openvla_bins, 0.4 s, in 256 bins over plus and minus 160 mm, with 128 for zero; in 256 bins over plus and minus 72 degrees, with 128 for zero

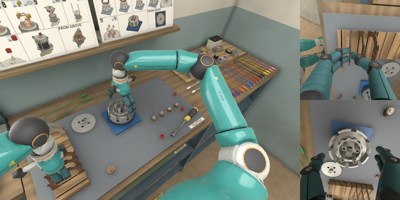R -135 18 751, -11 68 72, 78 51 -36, 126, tips 0 -72 145, 12 71 147, -12 71 147. L -285 232 523, -10 68 72, -61 -62 50, 0, tips 0 8 145, 12 -7 147, -12 -7 146. Base. Camera 692, 9 -68 -73

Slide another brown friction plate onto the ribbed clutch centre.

129 117 117 128 128 128 255 128 128 128 128 128 128 128 128 128 130 111 110 128 128 128 0 128 128 128 128 128 128 128 128 128 128 128 128
